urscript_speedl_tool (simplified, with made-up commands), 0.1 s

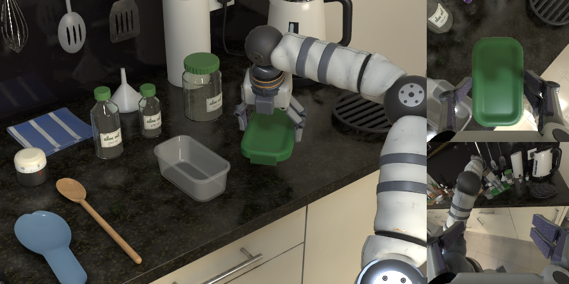R 523 601 911, -81 41 42, 56 33 76, 120. L 95 761 1175, 9 94 33, 97 -1 -24, 97. Camera 868, -1 56 83, 100 2 0

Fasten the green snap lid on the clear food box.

right: speedl(in_tool([0.000, 0.000, 0.000, 0.00, 0.00, 0.00]), a=5)
right: rq_move(0)
left: speedl(in_tool([-0.027, -0.104, -0.048, 0.33, 0.00, -1.01]), a=5)
left: rq_move(70)
